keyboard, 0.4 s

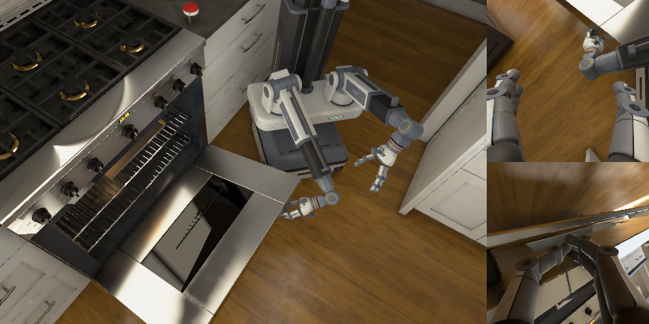R 245 1489 625, -87 47 -10, -6 -31 -95, 0, tips 0 -4 145, 12 4 147, -12 5 147. L 535 1154 646, -45 82 -36, -20 29 93, 126, tips 0 75 145, 12 -74 147, -12 -74 147. Camera 1805, 3 85 52, 100 -4 0

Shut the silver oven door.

R> a29 r88 w20 i3 e2 j2 index 0 -1 0
